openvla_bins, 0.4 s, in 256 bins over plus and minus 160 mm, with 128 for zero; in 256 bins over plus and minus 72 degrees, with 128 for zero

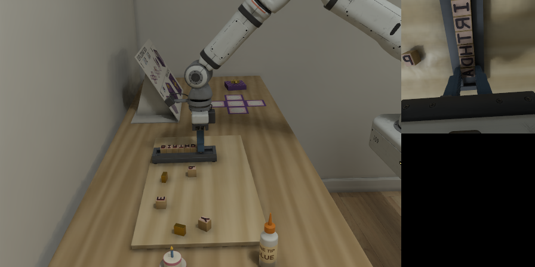R 0 37 1127, 2 92 40, -2 -40 92, 23. Base. Camera 543, -2 -92 -40

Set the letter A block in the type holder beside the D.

129 129 129 128 128 128 102 128 128 128
